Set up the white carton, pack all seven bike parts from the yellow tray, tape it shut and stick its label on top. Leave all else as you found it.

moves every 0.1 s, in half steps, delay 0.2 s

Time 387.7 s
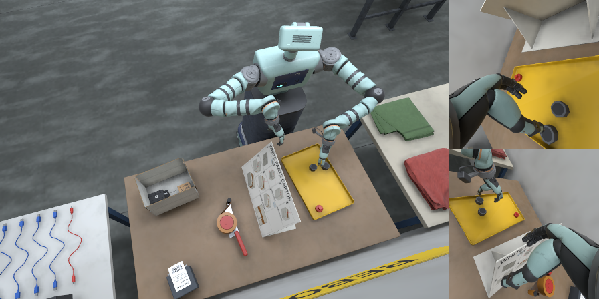C564 R554781402489599513560517422071t513498604i518581606m503581605e475753428 L623835393514599507524490597060t512496605i518424605m503424605e683776455

hold
hold
hold
L501498503
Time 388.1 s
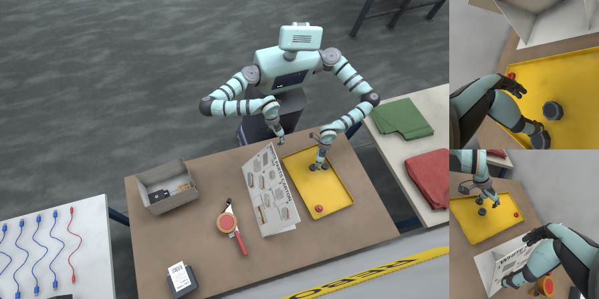C564 R554780402489599513560517422071t513498604i518581606m503581605e475753428 L623841393514599506524491597060t512496605i518424605m503424605e682781455

hold
L504498501
L504498500
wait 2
L503534503
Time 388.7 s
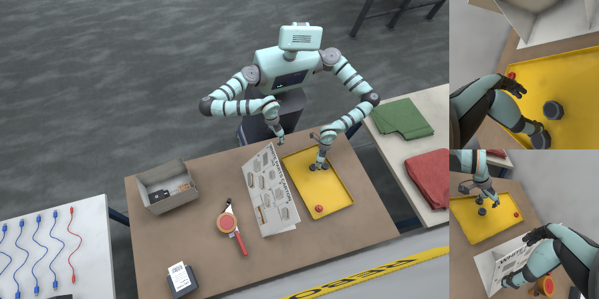C564 R554780402489599513560517422071t513498604i518581606m503581605e475753428 L623842393514599506524491597060t512496605i518424605m503424605e683781456

L503570503
L503576503
L503566503
L500552504
